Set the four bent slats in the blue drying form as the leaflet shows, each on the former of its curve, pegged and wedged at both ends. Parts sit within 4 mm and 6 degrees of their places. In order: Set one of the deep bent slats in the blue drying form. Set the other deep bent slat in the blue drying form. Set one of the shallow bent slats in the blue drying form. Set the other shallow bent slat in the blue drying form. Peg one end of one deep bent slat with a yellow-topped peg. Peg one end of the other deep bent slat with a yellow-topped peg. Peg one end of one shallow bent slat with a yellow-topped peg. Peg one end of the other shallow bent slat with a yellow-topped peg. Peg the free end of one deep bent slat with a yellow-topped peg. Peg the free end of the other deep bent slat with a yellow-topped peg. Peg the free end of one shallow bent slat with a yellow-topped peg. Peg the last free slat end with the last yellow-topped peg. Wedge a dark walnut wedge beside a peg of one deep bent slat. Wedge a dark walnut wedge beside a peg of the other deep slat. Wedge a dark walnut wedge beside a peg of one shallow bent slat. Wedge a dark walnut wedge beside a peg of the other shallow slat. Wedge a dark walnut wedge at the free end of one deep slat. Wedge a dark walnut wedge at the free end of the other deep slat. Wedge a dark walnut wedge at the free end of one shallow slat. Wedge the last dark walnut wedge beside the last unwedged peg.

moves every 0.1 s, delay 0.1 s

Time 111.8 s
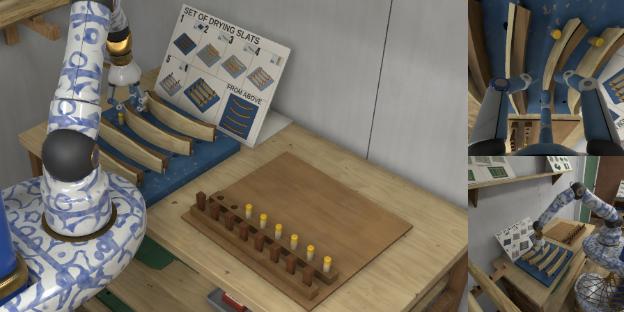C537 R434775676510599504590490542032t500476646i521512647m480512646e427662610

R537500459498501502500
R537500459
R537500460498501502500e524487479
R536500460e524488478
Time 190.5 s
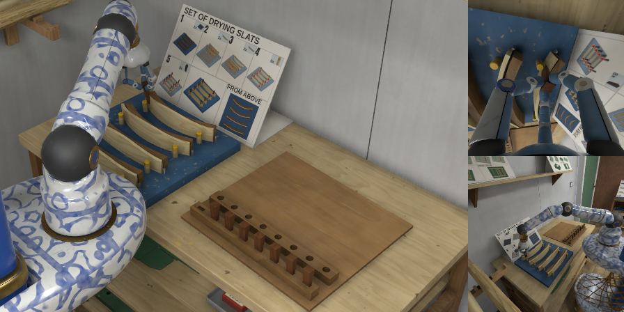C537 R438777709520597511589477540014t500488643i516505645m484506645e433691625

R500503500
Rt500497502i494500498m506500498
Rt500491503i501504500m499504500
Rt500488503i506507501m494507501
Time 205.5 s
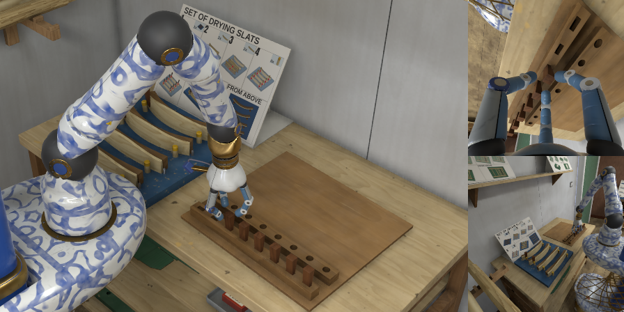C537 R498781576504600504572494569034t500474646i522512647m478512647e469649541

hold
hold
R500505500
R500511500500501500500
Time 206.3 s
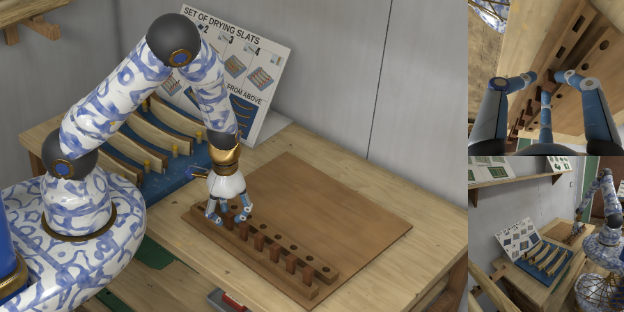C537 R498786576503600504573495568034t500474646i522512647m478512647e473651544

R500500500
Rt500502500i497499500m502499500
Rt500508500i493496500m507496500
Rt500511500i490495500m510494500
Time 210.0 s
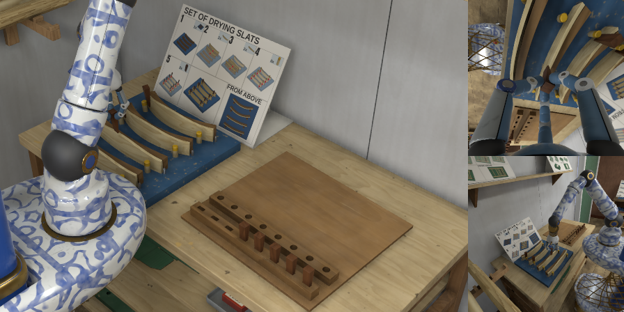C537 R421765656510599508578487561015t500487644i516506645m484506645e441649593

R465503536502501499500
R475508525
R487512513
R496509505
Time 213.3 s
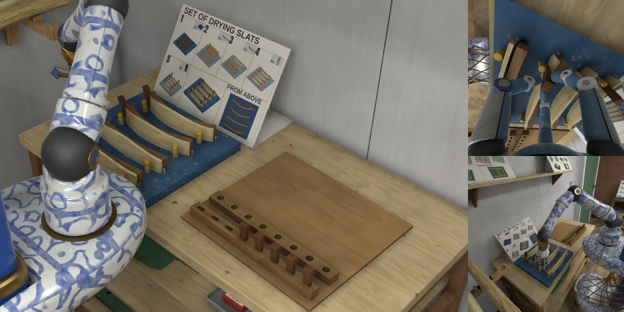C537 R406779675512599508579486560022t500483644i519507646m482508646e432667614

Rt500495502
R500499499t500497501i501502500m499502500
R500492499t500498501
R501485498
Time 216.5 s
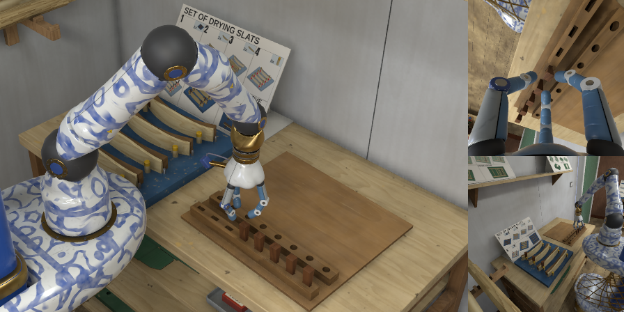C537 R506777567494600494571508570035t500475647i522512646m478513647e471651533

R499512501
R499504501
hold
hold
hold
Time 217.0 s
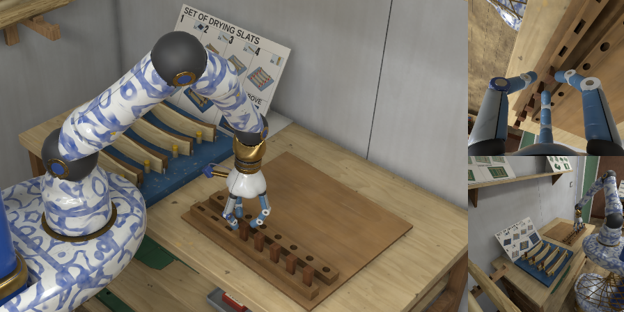C537 R506781567495600493571508570035t500475647i522512646m478513647e475655534

R500506501
R500511500500500501500
R500514500500499501500
R500512500500499501500
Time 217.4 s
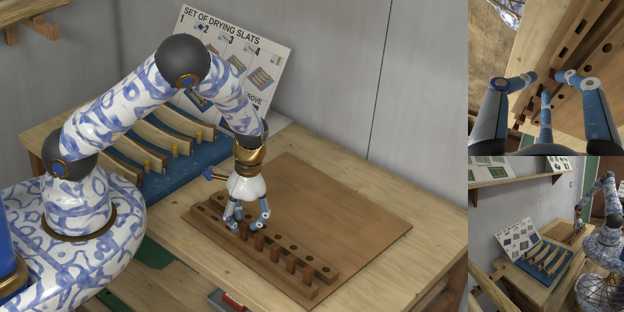C537 R506784567494600493571509570035t500475647i522512646m478513647e477656534

R500508500
hold
hold
Rt500503500i498499500m502499500
Rt500509500i493497500m507496500
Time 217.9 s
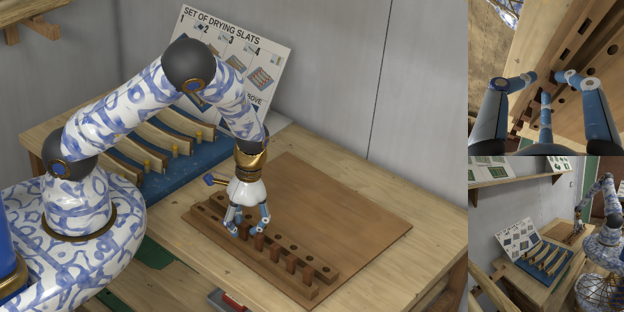C537 R506787567493600493571509570035t500475647i522512646m478513647e479659535

Rt500511500i490495500m510494500
Rt500502499i498499499m502499499
Rt500504498i494497497m506497497
Rt500506497i491495495m510495495
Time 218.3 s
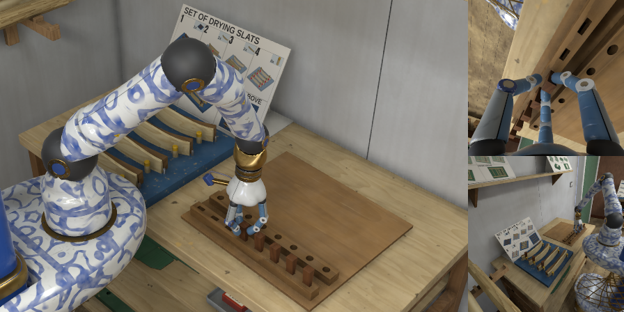C537 R506787567493600493571509570020t500484647i517509647m484509647e479659535

Rt500508497i489495495m511495495
Rt500505498i490496496
hold
hold
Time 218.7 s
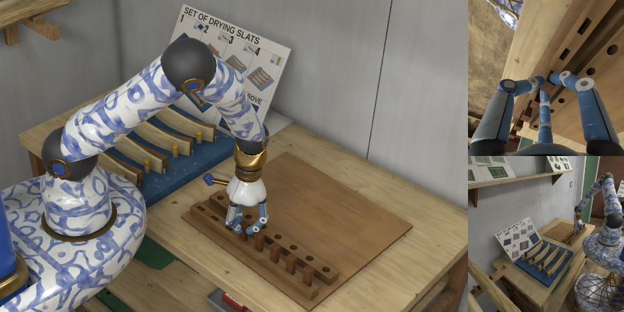C537 R506787567493600493571509570014t500489644i516507645m485506645e479659535

R500498500
R500491500
R500481500t500501499
R500466500
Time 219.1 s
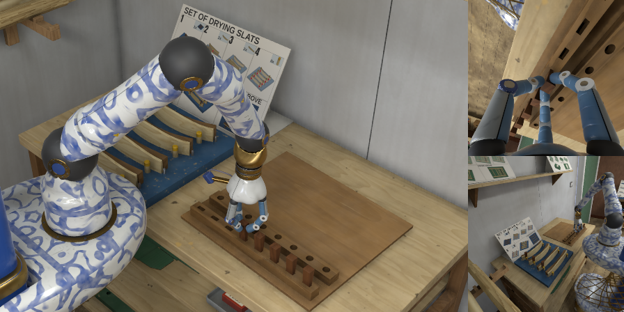C537 R506785567493600493571509570014t500489644i516507645m485506645e478658535

R497456502
R484459511e470476499
R471470521501501500500e472478506
R461484529501501499500e476482514
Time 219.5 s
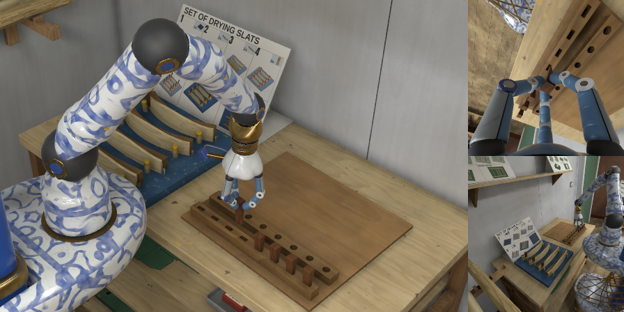C537 R502768570494600494571509570014t500488644i516506645m485506645e468649533

R455495533501501499500
R453500534501501500500
R453500534502502500500
R453500534502502500500
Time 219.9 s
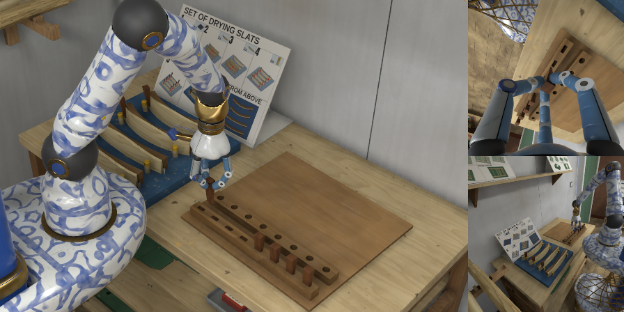C537 R484766584496600495572506569014t500488644i516506645m485506645e459642542

R453500534502502500500
R454501535502502500500i490498496e490496521
R453501534502502500500e492498521
R453500534502501500500e492499523
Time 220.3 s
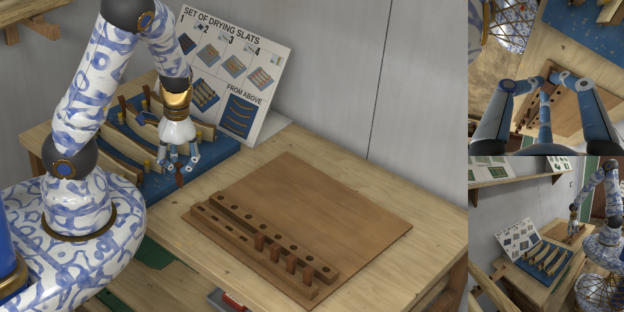C537 R465766599498600497574503567014t500488644i516507645m485506645e452639551

R453500534502501500500e492500525
R453500535502502500500e493502526
R452500535502502500500e493504528
R452500535502501499500e493505529
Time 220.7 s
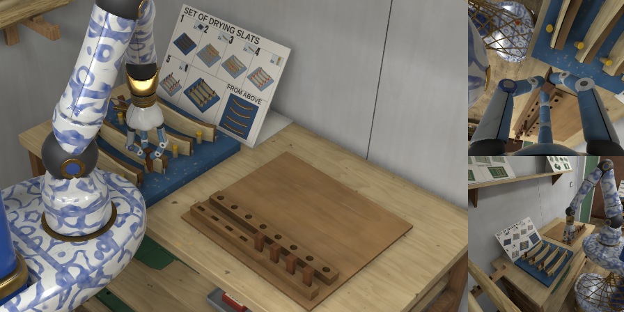C537 R446766613500600499576501565014t500488644i516507645m485506645e448639562

R453500534502501499500
R453500534501502500500
R453500534501502500500
R454500533502502500500m511498496
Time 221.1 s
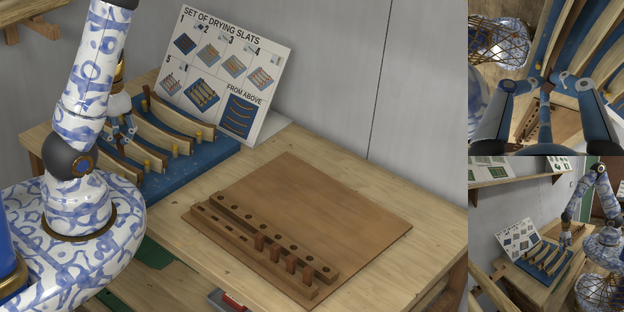C537 R427766628502600500577498563014t500488644i516507645m485506645e445641575

R454499533t500501500
R454499533502501499500e486514532
R454500533502501499500m510498495
R455501532502502499500
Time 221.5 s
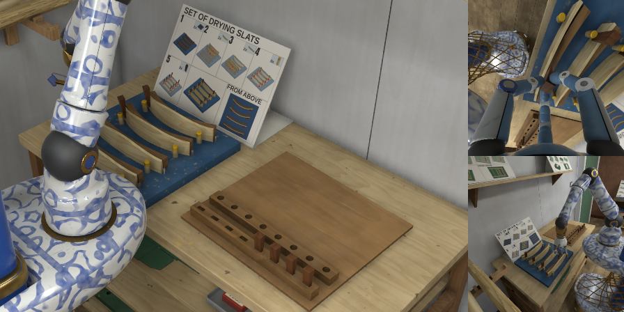C537 R408766643504600502578495562014t500488644i516506645m485506646e439647589

R459503530
R471507521502501500500
R484510512
R494507504
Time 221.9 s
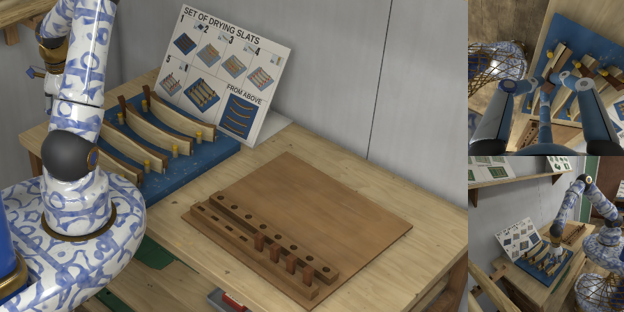C537 R393768654505600504580493560014t500488644i516506645m485506645e430654601

hold
Ri489498496
R501500500
hold
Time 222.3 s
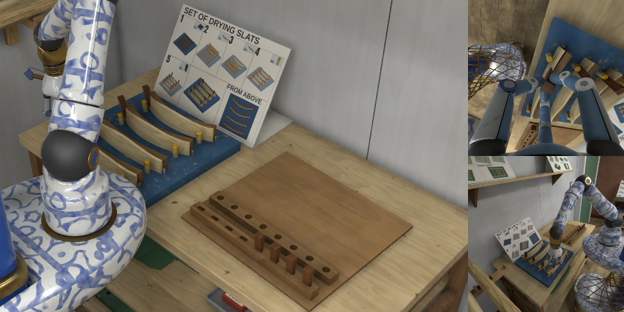C537 R392769654505600505580493560014t500488644i516507645m485506645e429655603

R500500500i489498495
hold
hold
R502504499498499501500m511499496
R503509499497498503500
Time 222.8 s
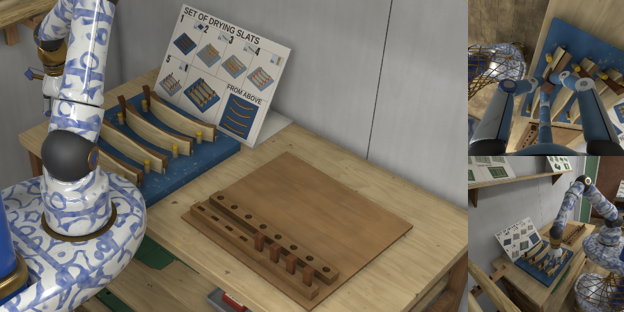C537 R392769654505600505580493560014t500488644i516506645m485506645e429655603

R504515501
R503517503
R499513506e502512511
R496507508e501511510
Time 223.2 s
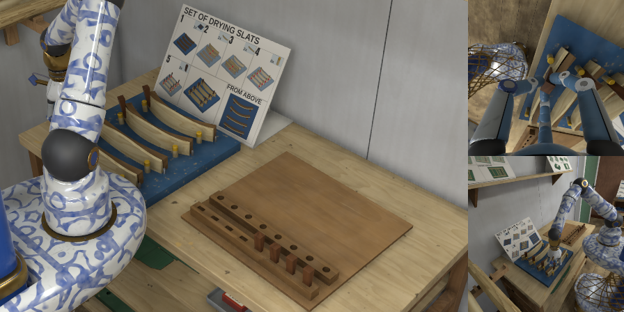C537 R394775655502600502579497562014t500488644i516506645m485506645e431659606

R494503509e497508507
R493501508e495506506
R495500505e497503503
R499500502e499501501
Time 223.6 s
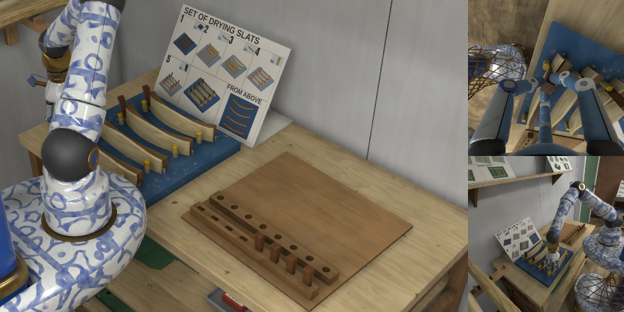C537 R391777658502600502579497562014t500488644i516506645m485506645e431662610

hold
hold
R500500500
R500501500i492499497m508499497
Rt500501500i497500499m503500499
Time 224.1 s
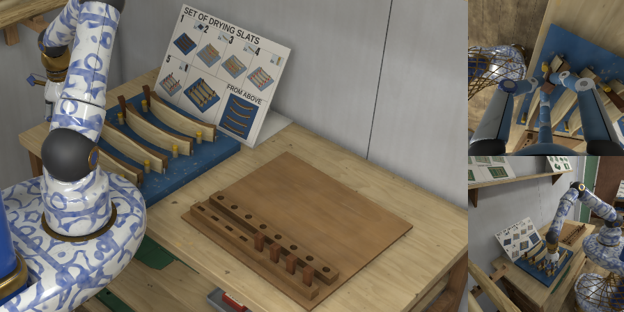C537 R391777659502600502579497562014t500488644i516506645m485506645e431663610

Rt500499500i501500500m499500500
Rt500498500i501501500m499501500
Rt500497500i501501500m499501500
Rt500497500i502501500m498502500
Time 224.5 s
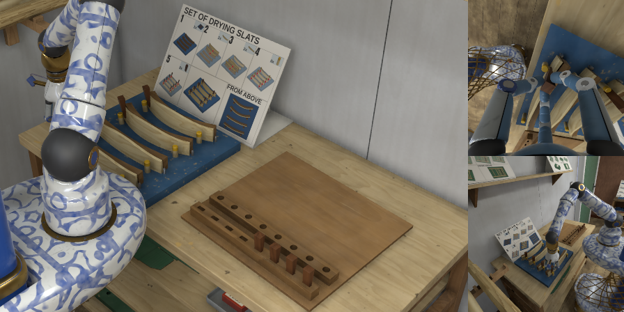C537 R391777659502600502579497562018t500487644i518507646m483507646e430663610

Rt500492501i505504500m495504500
Rt500491501i505505500m495504500
Rt500492502i503504501m497503501
Rm499502501
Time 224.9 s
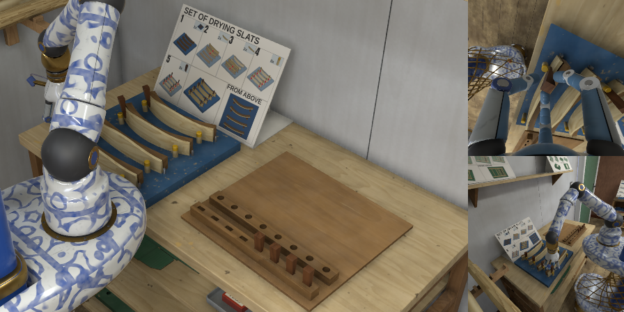C537 R391777659502600502579497562031t500478645i522511646m479510646e431663610

R500499500t500498501m500502501
R500492499t500499500m500501500
R501484497t500499500
R511480491
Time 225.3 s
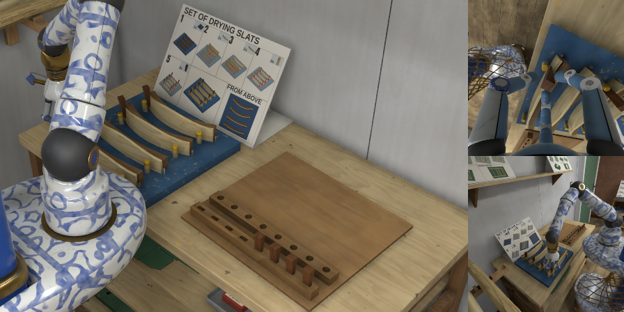C537 R391775659502600502579497562034t500475646i522512646m478512647e431662610

R523482484500499500500
R536488476500499499500
R543495470500499499500i500501500
R547500468500499499500
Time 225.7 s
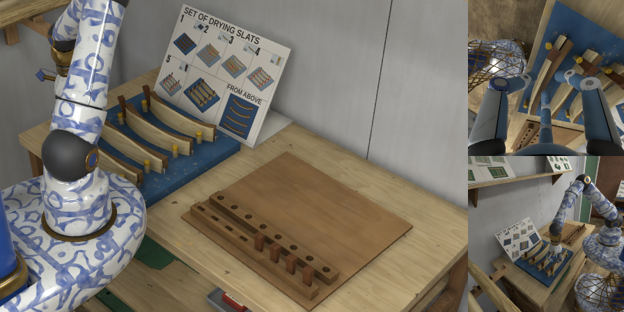C537 R400769652502600503578496562034t500475646i522512646m478512646e435654601

R548501468500499499500e519484470
R548500468500499498500e518485469
R547500468500499498500
R547500468500499499500
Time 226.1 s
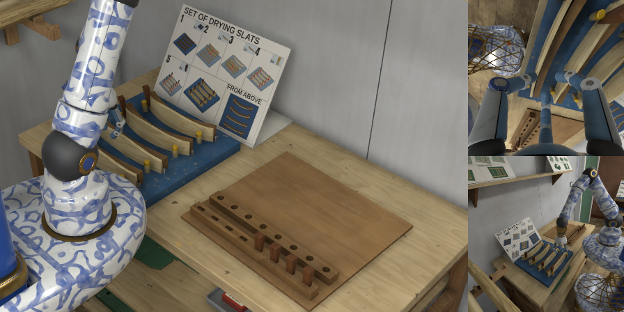C537 R422769637504600504577495563035t500475646i522513646m478512646e443647587

R548500468500499499500
R549500468500499498500
R548500468500499498500
R548500467500499499500
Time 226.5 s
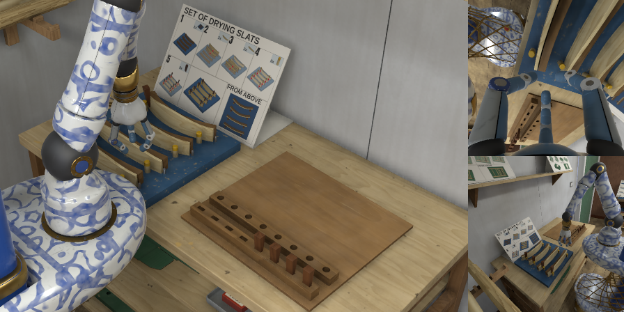C537 R439769624505600504576494565035t500475646i522513646m478512646e447642574

R548500467500499499500e510495471
R547500466500499498500e509497472
R546500466500499498500
R545499465500499498500
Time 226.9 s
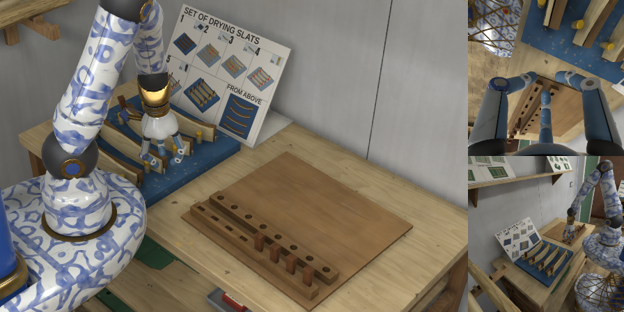C537 R461769608505600505575492566035t500475646i522513646m478512646e450639561

R546499463500499498500
R545499462501499498500
R544500462
R543499461500499498500e510504471
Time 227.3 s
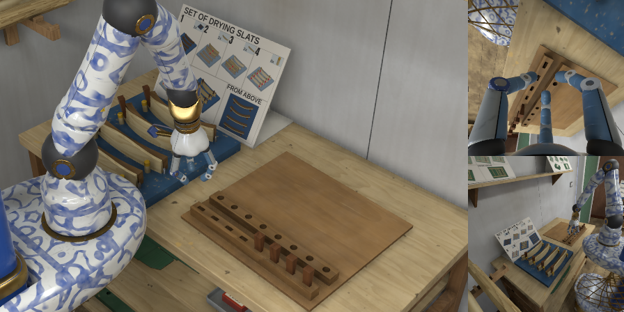C537 R480769593507600507574490567035t500475646i522513646m478512646e453639550

R542499460e510506469
R542499459500499498500
R542500459
R542500460500500498500
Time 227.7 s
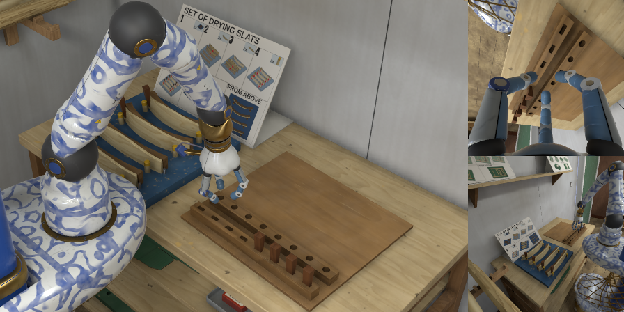C537 R497769575508599508572489568035t500475646i522513646m478512646e458642536

R541502461500499498500
R534514467
R526527475500500499500
R515529487e523519493
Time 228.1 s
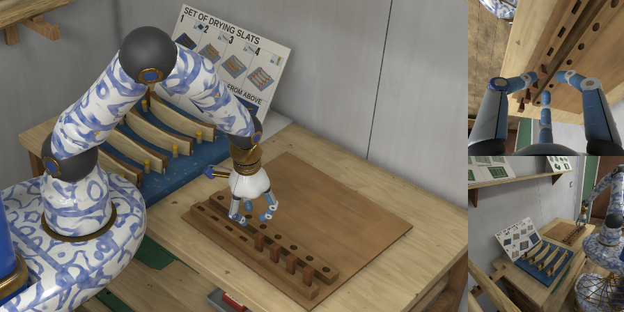C537 R512774560509599509572488569035t500475646i522513646m478512646e463648524

R505523496
R500513500
hold
hold
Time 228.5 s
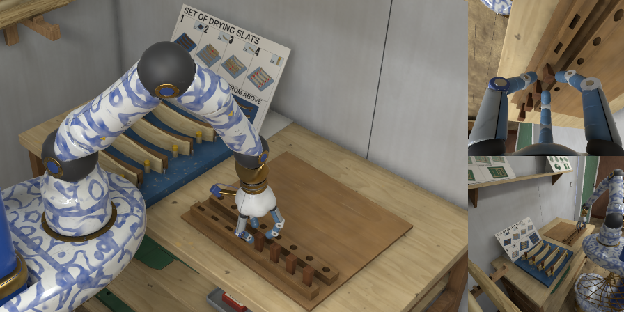C537 R515782558509599509572488569035t500475646i522513646m478512646e471654523

hold
hold
R499505501
R499510501
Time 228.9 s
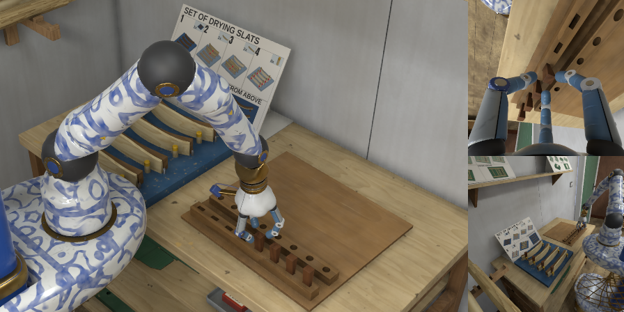C537 R515782558509599508572487569035t500475646i522513646m478512646e471654523

R499513501
R499512501501499500500
R500508501
R500503500500500500500
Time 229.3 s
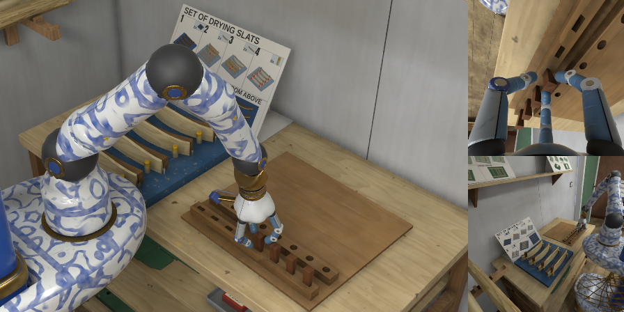C537 R514786558509599509571487569035t500475646i522513646m478512646e474656525

hold
Rt500502500i498499500m502499500
Rt500508500i493496500m507496500
Rt500511500i490494500m510494500
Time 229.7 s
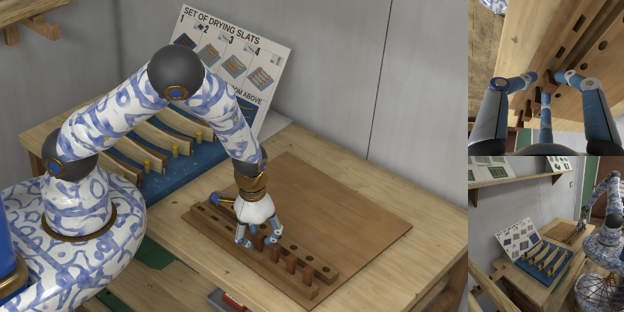C537 R514787558509599509571487569033t500476646i522513647m479512646e475656525

Rt500501499i497498499m503499499
Rt500504498i494496497m506497497
Rt500505497i490495494m510495494
Rt500507497m511495495
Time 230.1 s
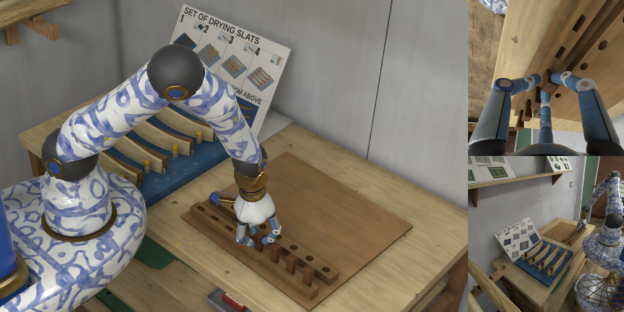C537 R514787558509599509571487569020t500483645i517508646m484508646e474656525

hold
hold
Rt500501500
R500498500
R500491500
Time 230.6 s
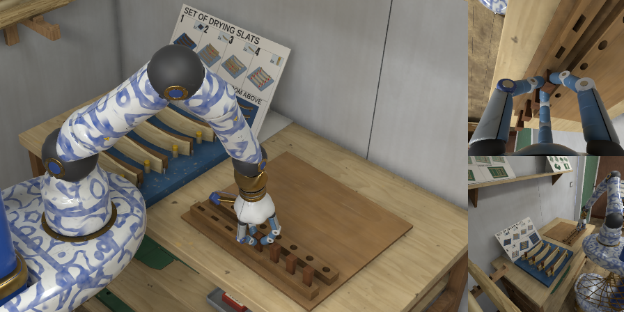C537 R514787558509599509571487569014t500488643i516506645m485506645e475656525

R500481500
R500466500
R499456503i490498496
R493459516500498500500
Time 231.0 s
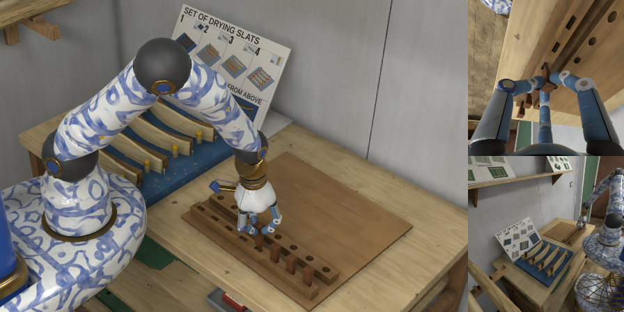C537 R514777558509599509571487569014t500488643i516506645m485506645e469652523

R487469532500496500500e483486510
R483483546501495501500
R481494551501495501500
R480500553501495500500
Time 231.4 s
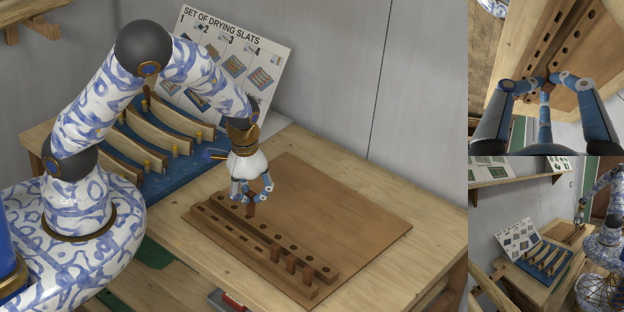C537 R510766570509599509568487572014t500488643i516506645m485506645e461646527

R479501554501495500500
R479500554501495500500
R480500553501494500500
R480500553502494500500e510505526
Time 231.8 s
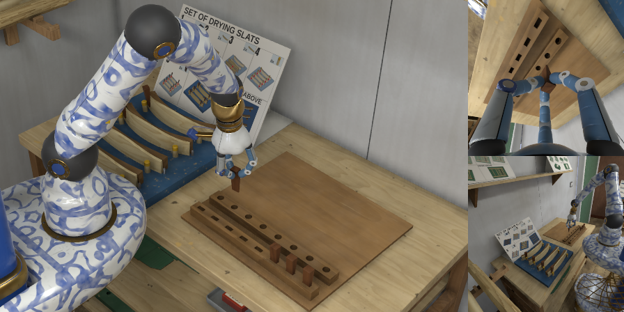C537 R501766596509599510562486577014t500488643i516506645m485506645e464645540

R480499552502495500500e510507526
R479499552501495500500
R479500553501495500500
R479500553501495500500
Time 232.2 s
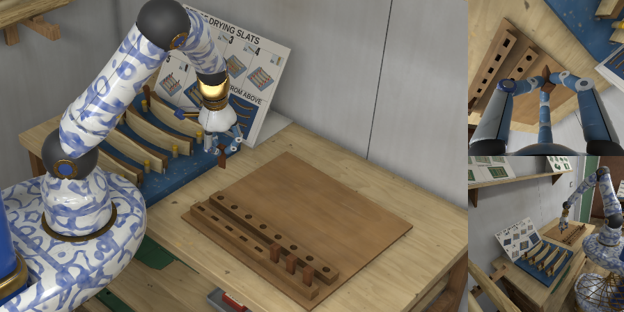C537 R494766615508599512556485581014t500488643i516506645m485506645e468648553

R480499553501494500500
R480499552502494500500e507515532
R480500552502495500500e506516532
R480500552501495500500e503517534
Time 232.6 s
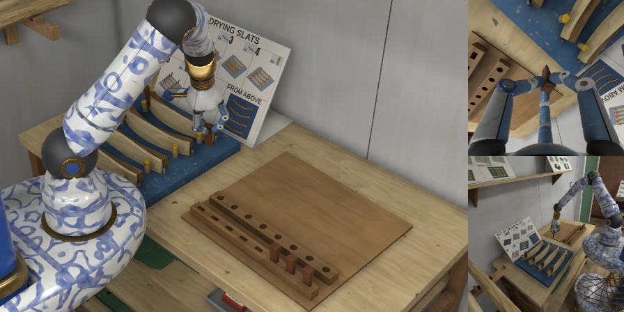C537 R485766641507599514549485586014t500488643i516506645m485506645e470653567

R480500552501495499500e500518535
R480501551501495499500
R482502547501495500500
R487507533
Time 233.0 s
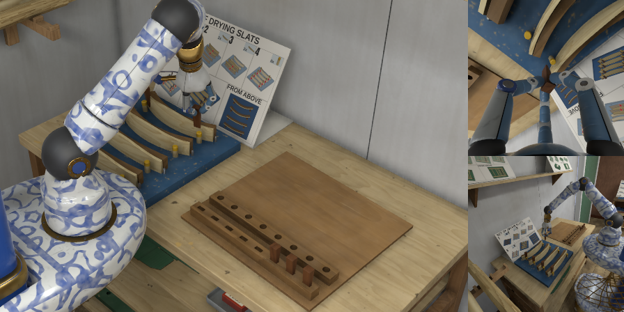C537 R476766663507599514542484589014t500488643i516506645m485506645e471661582

R493511518501498500500
R498508506
hold
R500500499501500500500
